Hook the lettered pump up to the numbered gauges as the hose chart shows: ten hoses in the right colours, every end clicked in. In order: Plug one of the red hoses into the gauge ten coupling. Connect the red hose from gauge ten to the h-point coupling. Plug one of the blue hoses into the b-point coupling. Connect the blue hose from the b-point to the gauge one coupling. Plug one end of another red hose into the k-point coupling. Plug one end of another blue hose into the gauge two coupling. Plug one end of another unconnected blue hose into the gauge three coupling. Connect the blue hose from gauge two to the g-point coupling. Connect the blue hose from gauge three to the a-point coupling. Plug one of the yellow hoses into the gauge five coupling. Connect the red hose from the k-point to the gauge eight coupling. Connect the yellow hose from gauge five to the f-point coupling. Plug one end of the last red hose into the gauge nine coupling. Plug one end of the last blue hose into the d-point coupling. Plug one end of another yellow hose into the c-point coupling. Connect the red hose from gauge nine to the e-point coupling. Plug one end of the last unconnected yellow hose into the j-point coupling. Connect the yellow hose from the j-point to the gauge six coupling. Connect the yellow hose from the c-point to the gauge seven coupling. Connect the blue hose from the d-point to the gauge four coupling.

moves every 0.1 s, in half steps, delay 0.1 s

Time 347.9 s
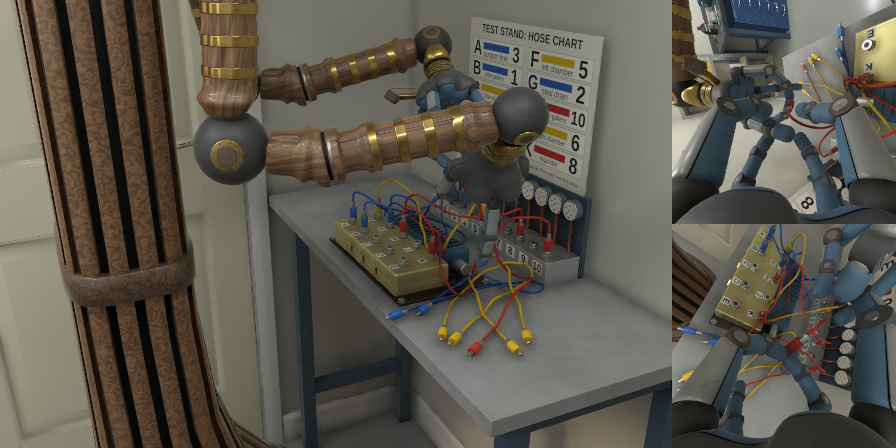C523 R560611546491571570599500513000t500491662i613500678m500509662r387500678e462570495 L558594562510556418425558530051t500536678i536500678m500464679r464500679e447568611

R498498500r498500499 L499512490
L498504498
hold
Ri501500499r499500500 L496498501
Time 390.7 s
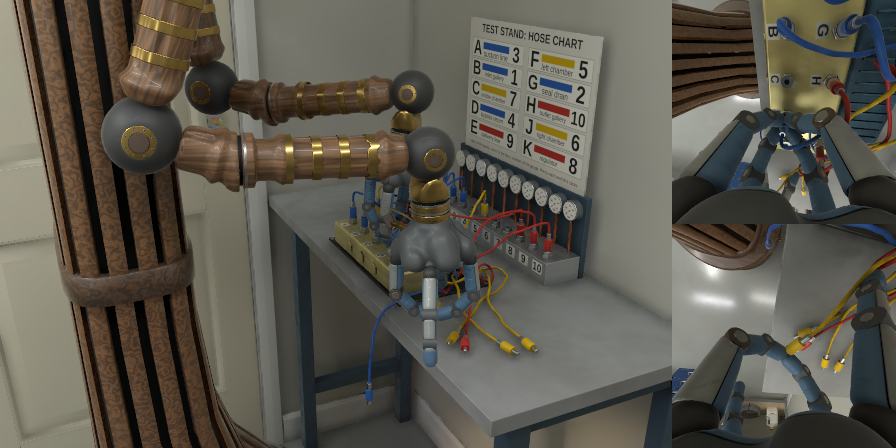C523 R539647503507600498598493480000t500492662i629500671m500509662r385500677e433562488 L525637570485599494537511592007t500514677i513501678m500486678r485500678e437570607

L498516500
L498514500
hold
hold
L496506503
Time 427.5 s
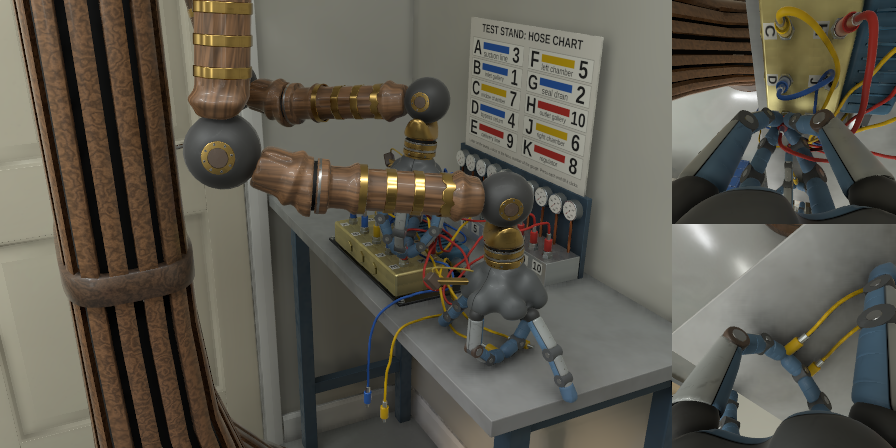C523 R566661494506600504582493557000t500491661i635500667m500508661r368500668e460569490 L532638557487599495538510592007t500512678i514499679m500485679r487500679e447568605

R496486501t500515488m500478480r508500505 L498496500
R496490503t500514488m500478481r509500505
Rt500511491i501500500m500482485r509500504 Lt500473481i459501468m500540469r539500469
Rt500508494i501500499m500487490r509500504 Lt500478485i465501475m500534476r532500476
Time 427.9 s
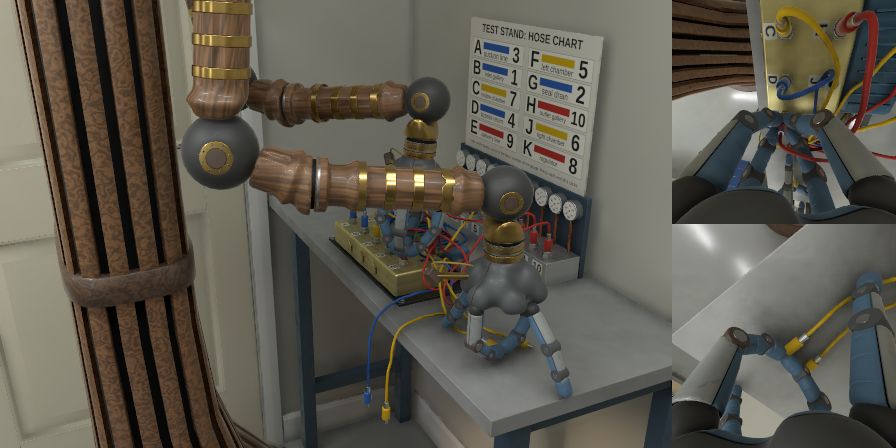C523 R566659494506600504582493557000t500491661i626500673m500509661r378500674e459569489 L531638557487599495537510592008t500513678i514499679m500485679r487500679e446568605

R498498500t500507494m500488491r507500503 L498496502t500479486i467501477m500532478r531500478
Rt500509493i499500500m500486489r504500502
Rt500511491i497500502m501483486r502500501
Rt500512490i495500502m501482484 L498496500
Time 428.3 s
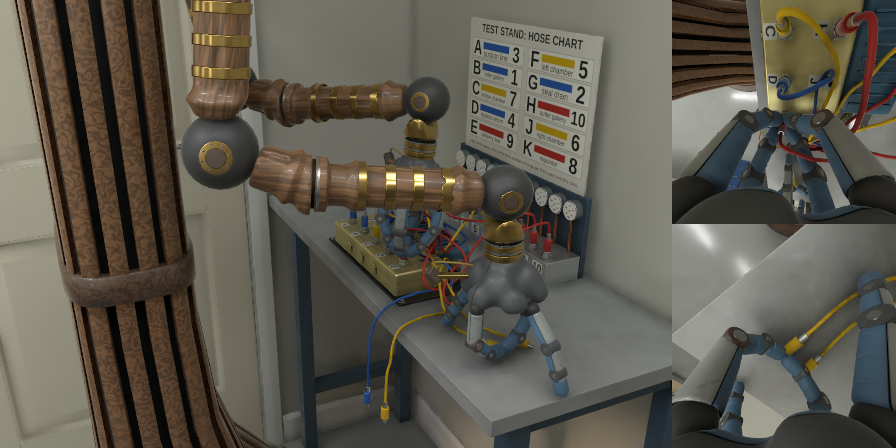C523 R566659494506600504582493557000t500491662i627500672m499508661r384500676e459569489 L531638557487599495538510592008t500513678i515500679m500485679r487500679e446568605

hold
R496486503 Lt500482488i470500479m500529480r528500480
R495462507i495500503 Lt500496494i488500489m500511490r510500490
R488440516504502503500t500511491i493500503m500483486 L498498502t500516500i511500498m500489498r488500498
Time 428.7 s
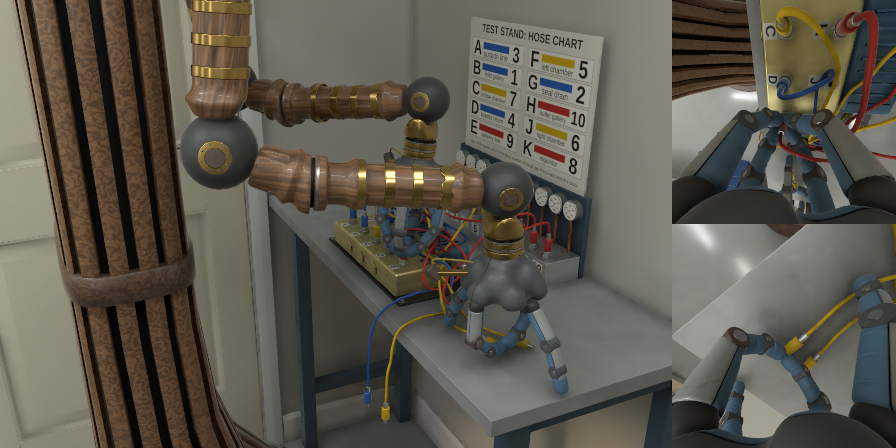C523 R565656495506600504582493557000t500491662i622500674m500508661r384500677e458569489 L531638557487599495537510592008t500513678i515500679m500485679r486500679e446568605

R479430527511506507500t500508494m500487490r502500501 L498498502t500517500i521500500m500479500r478500500
R483450522511506507500t500510492i497500501m500484487r501500501 Lt500523502i523500501m500477502r476500502
R496496503500500502500t500512490i499500500m500482484 L496496501t500512501i516500502m500484502r484500502
R503516494496498499500i499500500 L496492501i506500501m500495501r491500501
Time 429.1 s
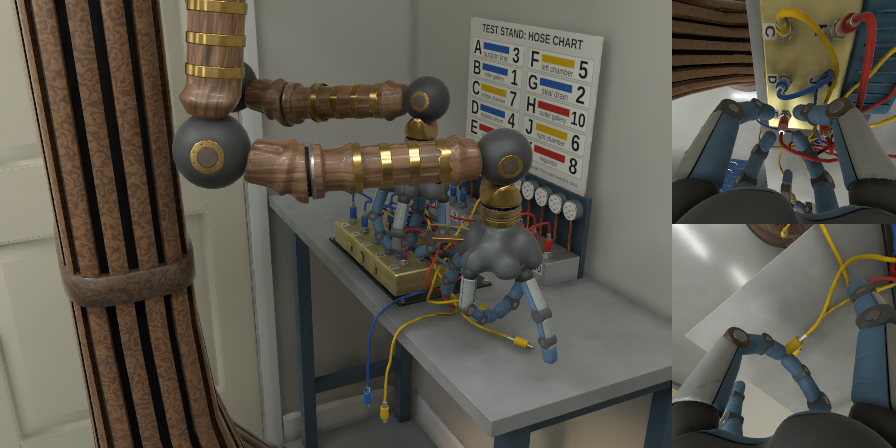C523 R563645499504600509584492553000t500491662i616500677m500508661r385500678e456569489 L531638557487599495537510592048t500534678i534500678m500466678r467500678e446568605

R497494504502502502500t500508493i497500501m500487489r502500501 L498484500i500500501
R488472516508504503500i498500501m500487490r501500500 L498472502t500498499i497500499m500503499r502500499
R483470522511506505500t500508494i500500501m500488491 L500460502t500493498i491500496m500509497r510500497
R481474525513508506500i501500500r499500499 L503452504t500500501i499500500m500500501r500500501
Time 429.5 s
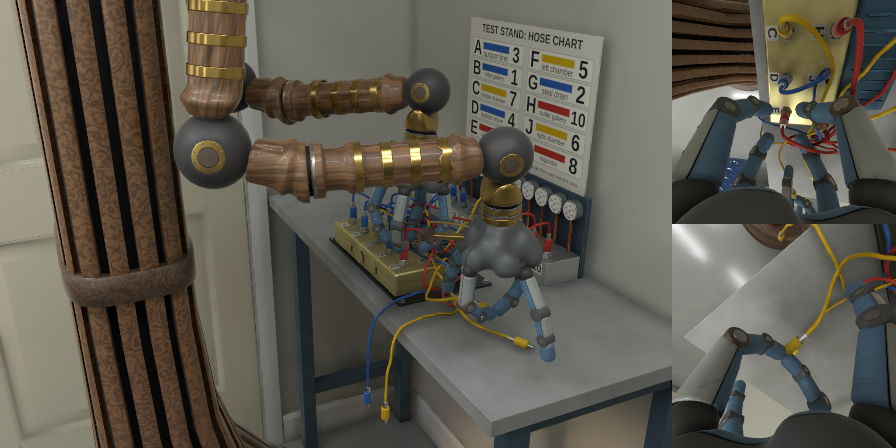C523 R562644500503599512585492552000t500491662i613500678m500508661r387500678e456569489 L532633557487599495537510592051t500536678i535500678m500465678r464500678e446568605

R483474524513508508500 L505444505498498500500t500501500i498500500m500501500r500499500
R483476524513508508500t500510492i501500499m500485488r498500499 L505440507496496501500t500503501i504500502m500496502r496500502
R483478526515508506500t500509493m500487489 L505436509494492501500i503500501
R481478527515508506500t500508494m500488491 L503438510490488499500t500501501
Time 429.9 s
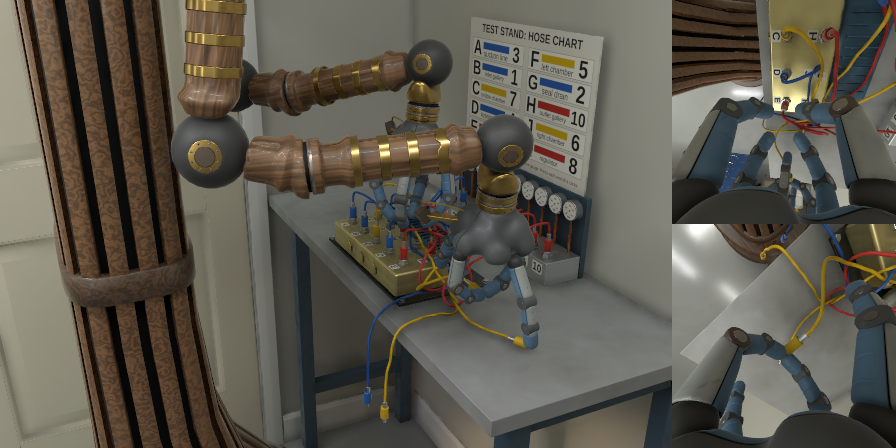C523 R558638506498598521589491546000t500491662i615500677m500508662r385500677e455569489 L533621558488599492535512593049t500535678i533500678m500466678r465500678e448568605

R483476524513506506500 L502446512486482500500
R481476525513508508500 L500456514484478502500m500499500
R481478527515508508500 L500466516482478502500
R481478527515508506500t500509493m500486489 L498472516482478504500
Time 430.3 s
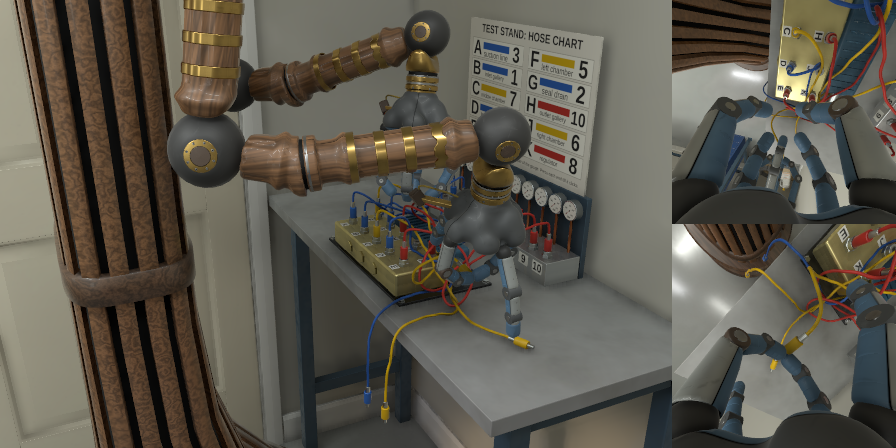C523 R555633512495595532592492539000t500491662i615500677m500508662r385500677e454568490 L534609560490597480522522595052t500536679i535500679m500465679r464500679e447568606

R483476524515508506500t500508493m500488490 L498474514483478506500
R481478525515508508500 L498474514483478506500
R481478525513508508500 L498474512485478506500
R481478525513508506500 L498474512485478506500
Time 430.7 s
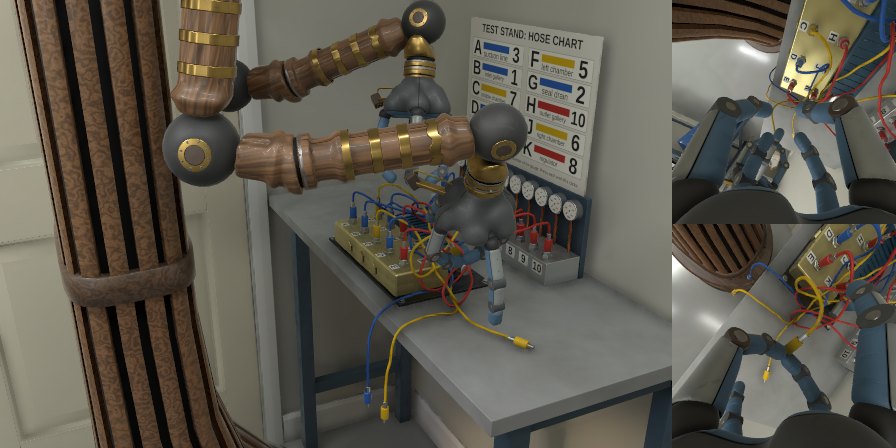C523 R551628518493590542594492532000t500491662i615500677m500508662r385500677e452568490 L534603563490594466504535594052t500536679i535500679m500464679r464500679e444569608

R481478525515506506500 L498476514483478508500
R481478525515506508500 L498476514483478508500
R483476526515508508500 L498474514485480508500
R483476526515508506500 L498474514485480508500
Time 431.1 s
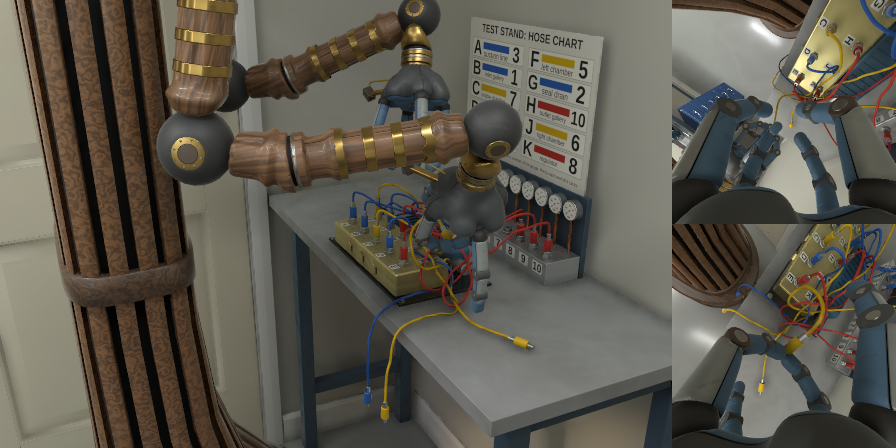C523 R548623524491585552596494526000t500491662i615500677m500508662r385500677e450568490 L535598565492588453486545588052t500536679i535500679m500464679r464500679e442569609

R481478527515508506500 L498476514483478508500
R481478525515508506500 L498476512483480508500
R481478525513508506500 L498474512485480510500
R483478524513506506500 L498474514485480510500
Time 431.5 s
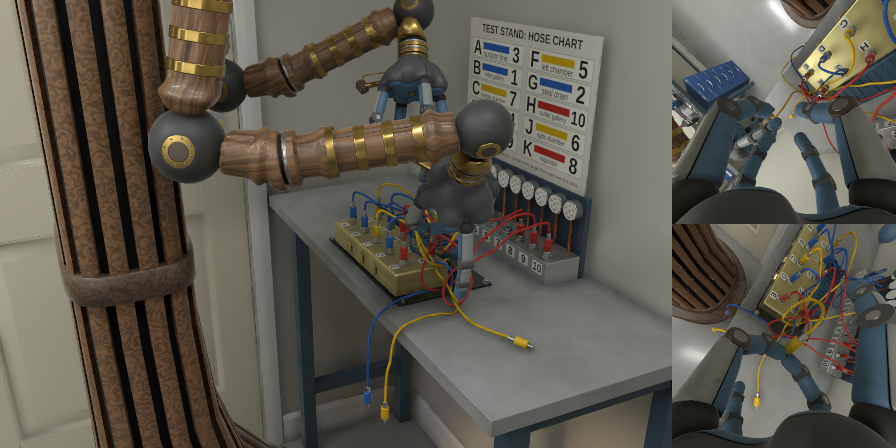C523 R544618530491578561598496519000t500491662i615500677m500508662r385500677e447567491 L535592567495581442469554578052t500536679i535500679m500464679r464500679e440569611

R485480524511506507500 L498476514485482510500
R485480524511506505500 L498476512485482510500
R485478522510504503500m500487489 L498476512485482510500
R487480520508504503500m500488490 L498476512485482512500
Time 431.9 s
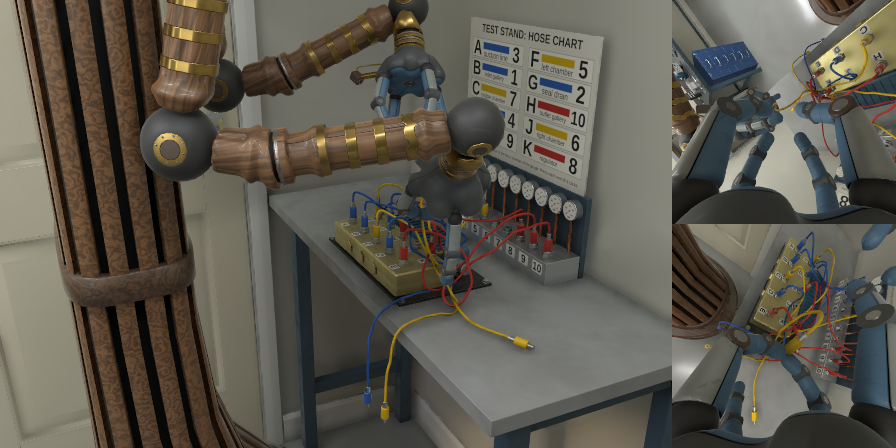C523 R542614535491573568599499514000t500491662i615500677m499508662r385500677e444566491 L535586570498574433453558566052t500536679i535500679m500464679r464500679e439570611

R492484517 L498474512485482512500
R496484515 L498474512485484512500
R496484515 L498476512485484512500
R495488511 L500476512487484510500
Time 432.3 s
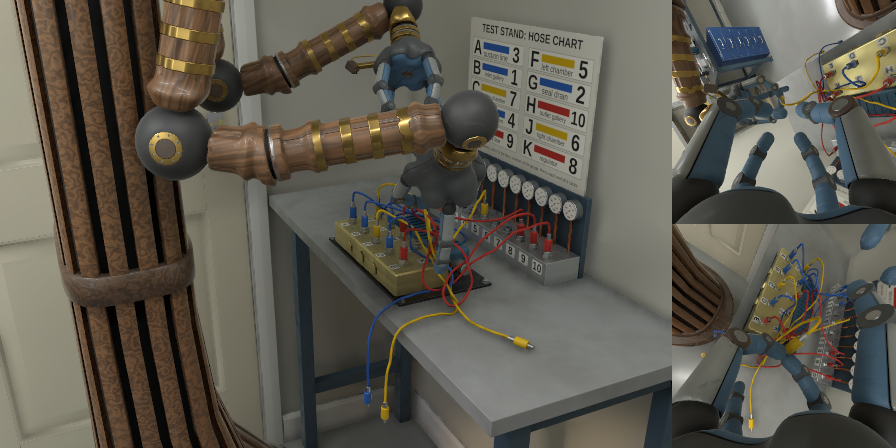C523 R540610539491571570599500513000t500491662i615500677m499508662r385500677e443566491 L535581572501567425439559553052t500536679i535500679m500464679r464500679e438570612

R497494504 L497476510487482510500
L499482504487482510500
L499496494489484506500
L500512482490486503500
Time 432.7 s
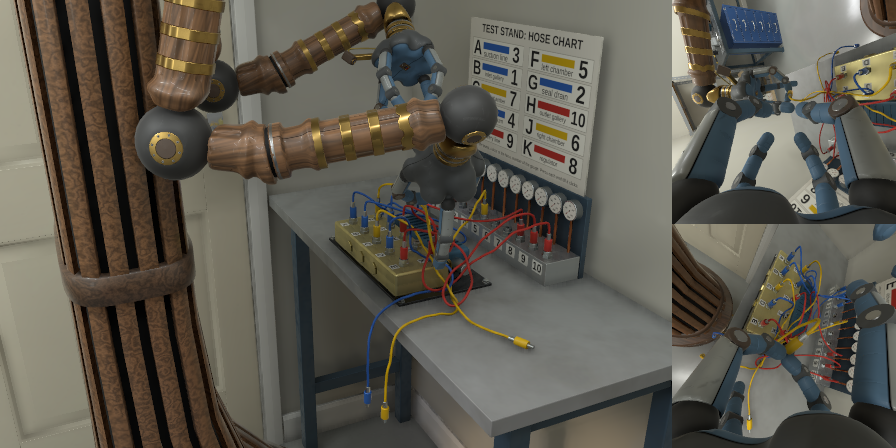C523 R540609540491571570599500513000t500491662i615500677m499508662r385500677e442566491 L536576573506560420429559538052t500536679i535500679m500464679r464500679e436570612

L500522470492490503500
L503530465494494503500
R498498500 L503536463
L503538459500498500500
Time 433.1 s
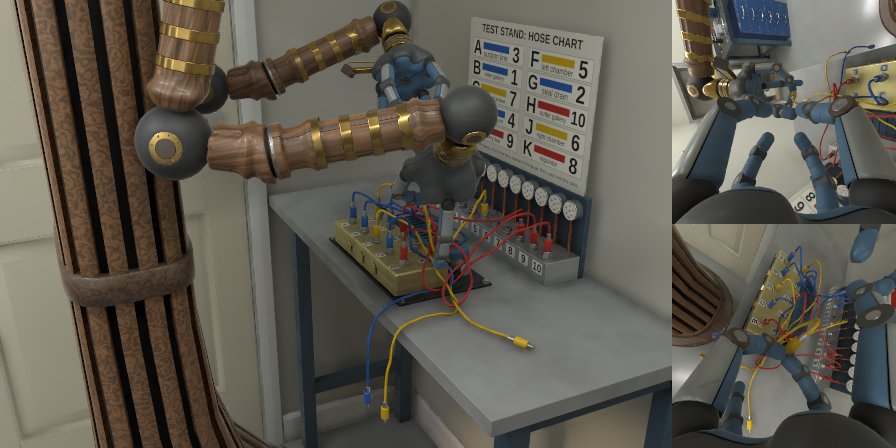C523 R540609540491571570599500513000t500491662i615500677m499508662r385500677e442566491 L537582567510556418425558531052t500536679i535500679m500464679r464500679e431570611

L503538459
L501538464
L502532469
L501524476
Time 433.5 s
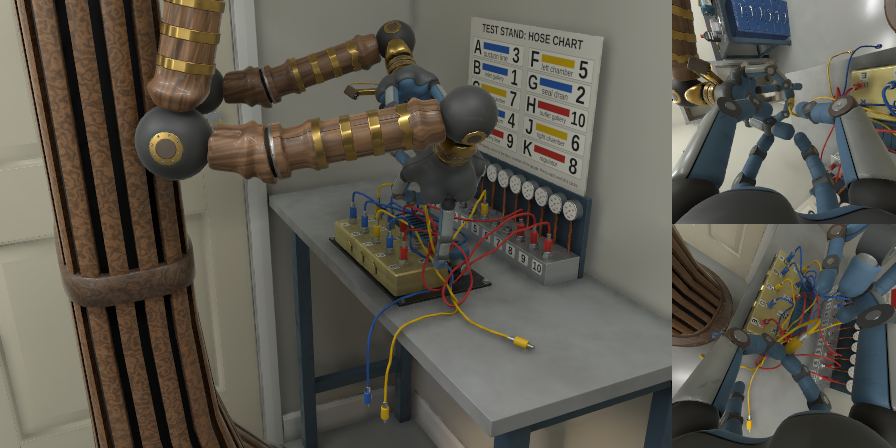C523 R540609540491571570599500513000t500491662i615500677m499508662r385500677e442566491 L538591558510556418425558530052t500536679i535500679m500464679r464500679e429570611

L500518482
L498514486
L499508492
L497502496
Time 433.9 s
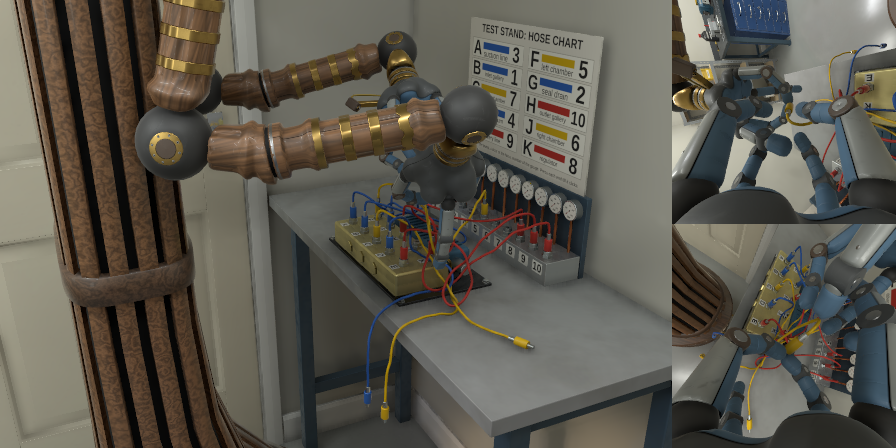C523 R540609540491571570599500513000t500491662i615500677m499508662r385500677e442566491 L539595554510556418425558530052t500536679i535500679m500464679r464500679e428570610

hold
hold
hold
L498514486t500495500i496500500m500505500r505500500
L500528472
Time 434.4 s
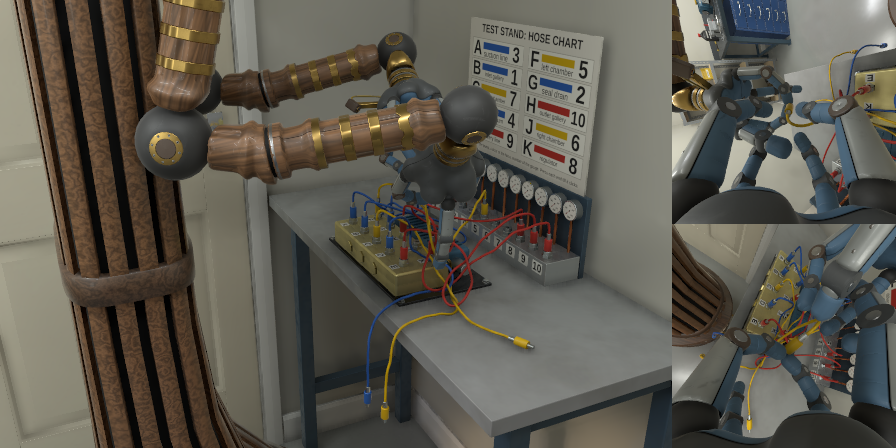C523 R540609540491571570599500513000t500491662i615500677m499508662r385500677e442566491 L539595554511556418425558530052t500536679i535500679m500464679r464500679e428570610

L500530468t500495500i495500500m500505500r505500500
L498526472t500495500i495500500m500505500r505500500
L497520480t500495500i495500500m500505500r505500500
L498512488t500495500i495500500m500505500r505500500
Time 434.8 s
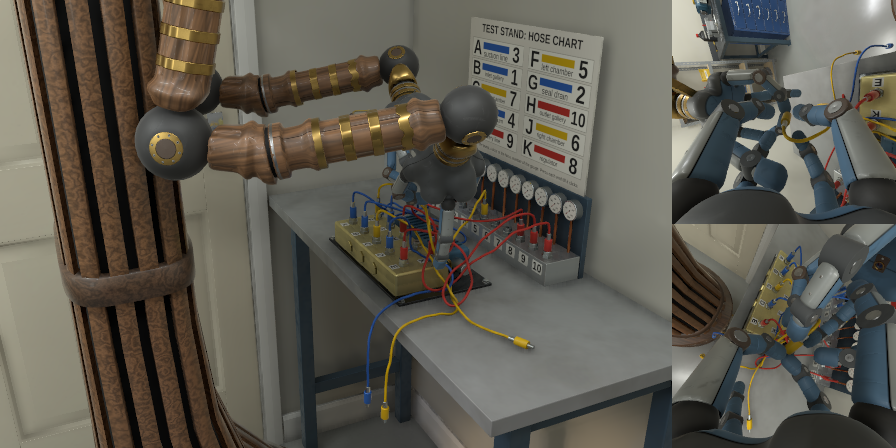C523 R540609540491571570599500513000t500491662i615500677m499508662r385500677e442566491 L539601547510556418425558530041t500530679i531500679m500470679r469500679e428570610

L499504494t500495500i495500500m500505500r505500500
Lt500495500i495500500m500505500r505500500
Lt500495500i495500500m500505500r506500500
Lt500495500i495500500m500506500r506500500
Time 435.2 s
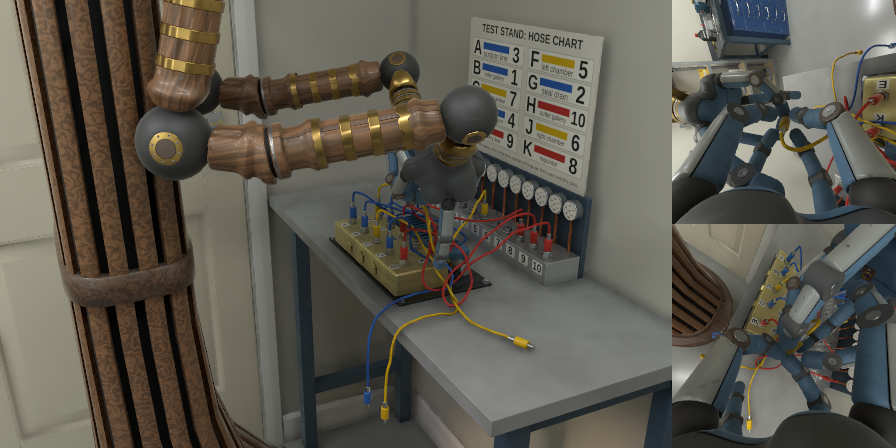C523 R540609540491571570599500513000t500491662i615500677m499508662r385500677e442566491 L539603545510556418425558530028t500524679i525500679m500475679r475500679e428570610

Lt500495500i495500500m500506500r506500500
Lt500495500i495500500m500506500r506500500
Lt500494500i494500500m500506500r506500500
Lt500494500i494500500m500506500r506500500
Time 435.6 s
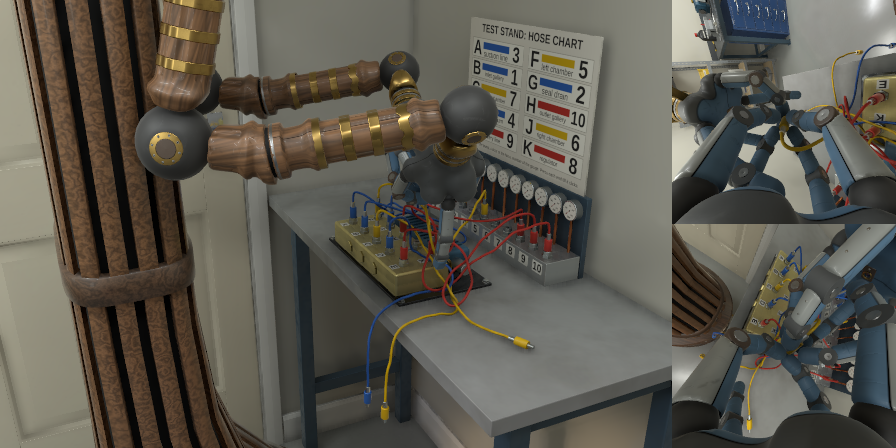C523 R540609540491571570599500513000t500491662i615500677m499508662r385500677e442566491 L539603545511556418425558530016t500517679i519500679m500482679r482500680e428570610

Lt500500499i494500499m500506499r502500499
Lt500498498i498500499m500503498r504500498
Rt500509492m501485488 Lt500486492i483500489m500519488r519500488
Rt500508493m501488490 Lt500475485i469500478m500532477r534500477
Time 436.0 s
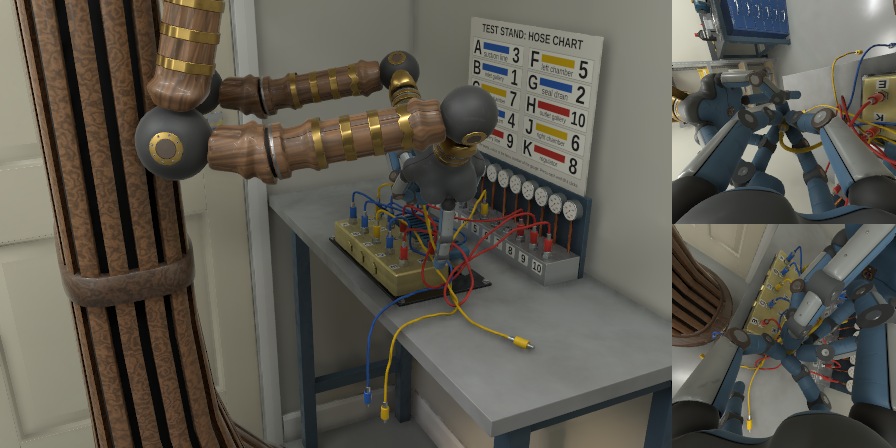C523 R540609540491571570599500513000t500491662i615500677m499508662r385500677e442566491 L539603545511556418425558530012t500517680i516500680m500485680r484500680e428570610

hold
Lm500532478
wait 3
Rt500504497m500494495
R498502500t500500501m500499500
R498502498t500499500m500501500
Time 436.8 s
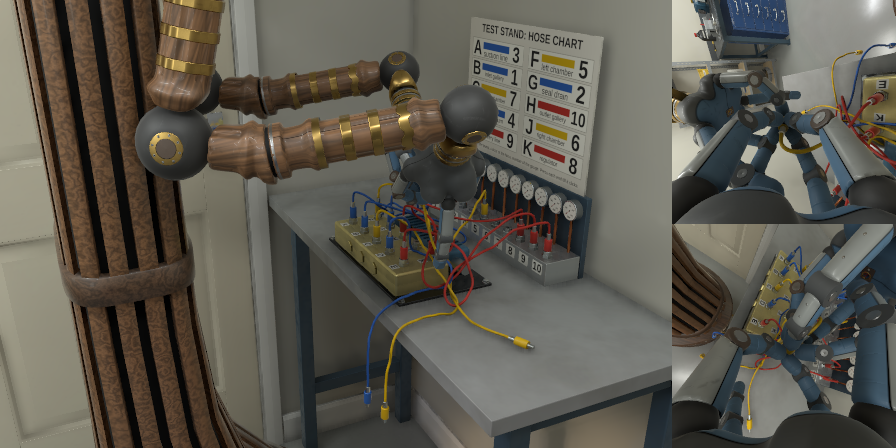C523 R540609540491571570599500513000t500491662i615500677m500509662r385500677e443566491 L539603545511556418425558530008t500514679i514500678m500486679r486500679e428570610

R497504496t500498500m500502500
R500514484t500497499m500502499
R502518467t500497500m500503500 L496498501
R506500451t500493500i513500494m500508500r487500494
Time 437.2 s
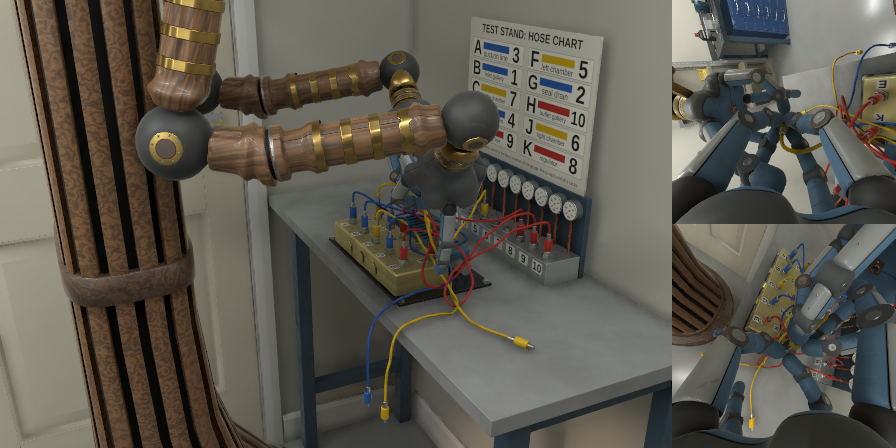C523 R541611537491571570599500513003t500488662i615500677m500511661r385500677e443566491 L539603545511556418425558530008t500514679i514500678m500486679r486500679e428570610

R506476441i517500491m500507501r483500491
R506466441i517500490m500506501r483500490
R505468447i516500489r484500489
R505474459i514500490r486500490
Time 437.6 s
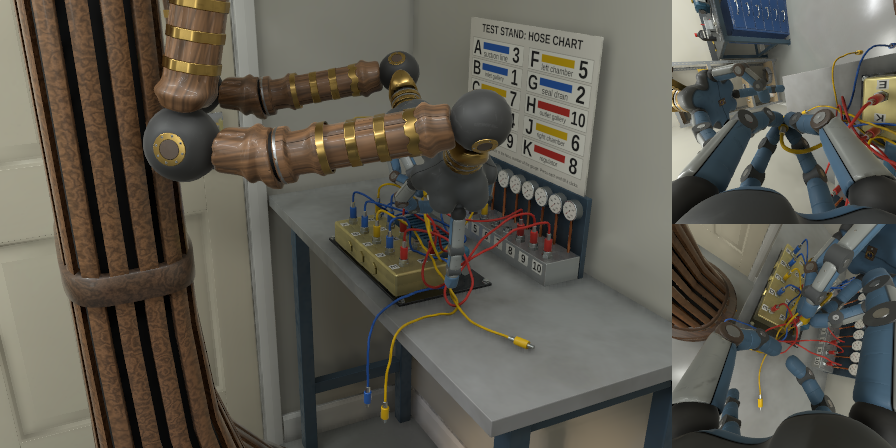C523 R542606525491571570599499513017t500482662i632500668m500518662r368500668e445567492 L539603545511556418425558530008t500514679i514500678m500486679r486500679e428570610

R502482471i511500492r489500492
R498488486i506500495r494500495
R497494496
R498496500r499500499
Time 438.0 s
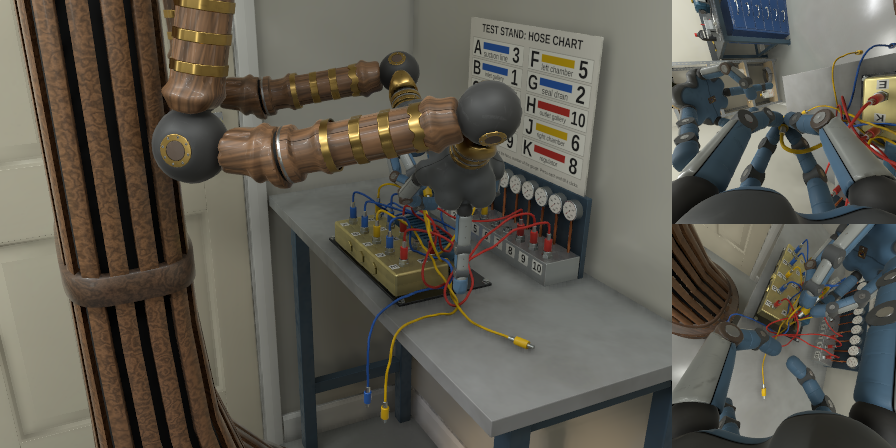C523 R543603519491571570599500513017t500482662i645500659m500519663r356500659e448568492 L539603545511556418425558530008t500514679i514500678m500486679r486500679e428570610

Ri502500498r496500497
Ri503500497
Rr498500498
hold
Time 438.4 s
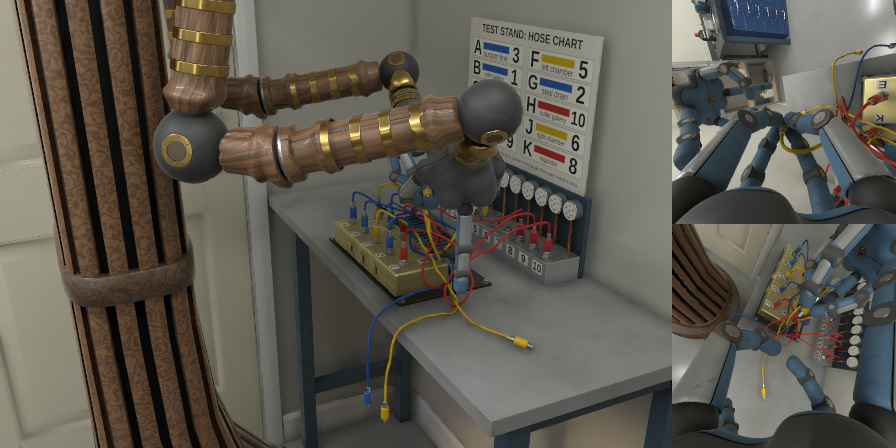C523 R543603519491571570599500513017t500482662i643500660m500519663r354500658e449568492 L539603545511556418425558530008t500514679i514500678m500486679r486500679e428570610

Ri504500496 L497500506504506497500m499532478r532502478
R498500500 L497502510509512493500
R506508497495500495500 L498504512515520490500
R513516492491498491500 L498504514519524489500
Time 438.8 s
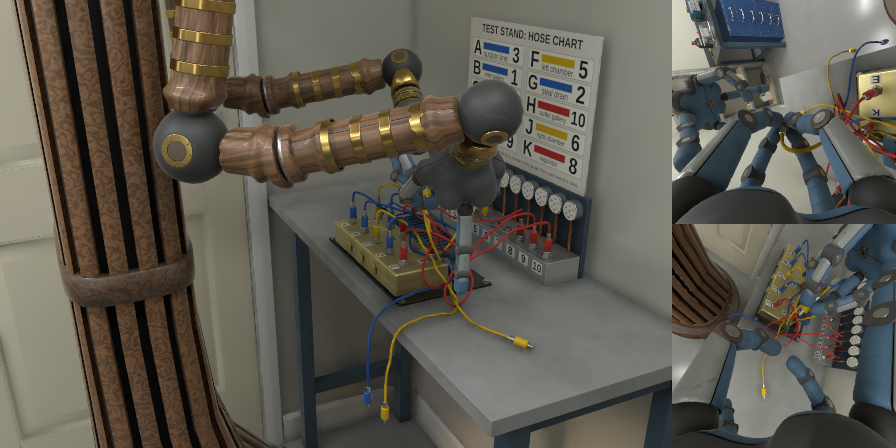C523 R543603519491571570599499513017t500482662i643500660m500519663r354500658e449568492 L539604547507559420429559538008t500514679i514500678m499486679r486500679e429570610

R517522490489494491500 L498504516521526489500t500476485i470501479m500533476r534501476
R523524489487490492500 L496504517523526489500t500473483i466501475m501537472r538501472
R527528488485488492500 L496504517523526489500t500472481i464501473m501539470r540500469
R528530486483486492500 L496506517521526489500t500470478i461501469m501542466r543500465
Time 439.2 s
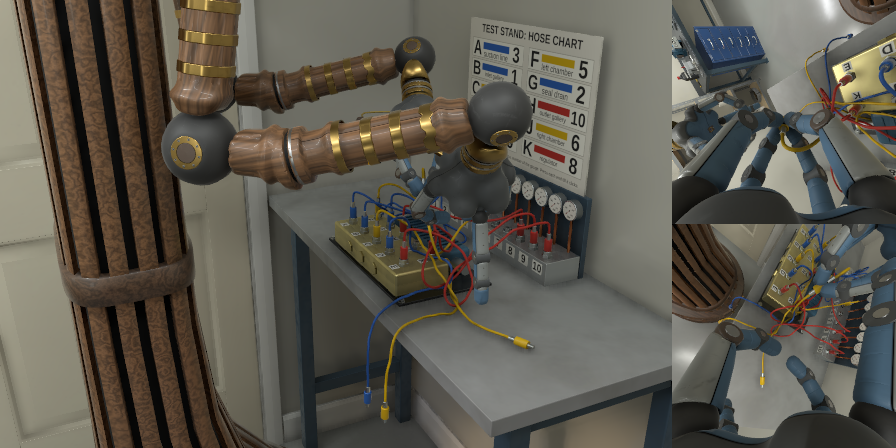C523 R548609516492577563598494519017t500482662i643500660m500519663r354500658e452568492 L539605550498571430444558560008t500514679i513499678m499486679r486501679e436570610

R530532484483484492500 L496504519521528489500
R530534486481484494500 L494504519522528487500
R530534486481484494500 L494506517522526487500t499470479i462502469
R530532486481484492500 L496506515521526489500
